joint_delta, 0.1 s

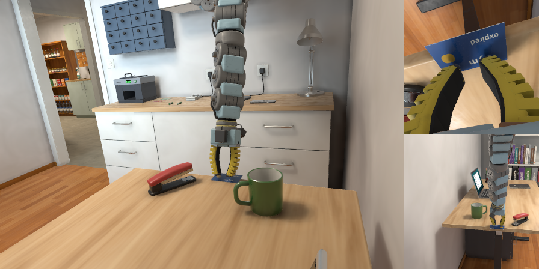R joints -72 29 30 -16 -27 -2 41, 620 252 19, 34 -1 -94, 2 100 0, 23. Torso joints 425. Camera 1295 526 357, -86 -42 -28, -42 90 -9

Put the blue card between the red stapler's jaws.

R501500498501502499501499
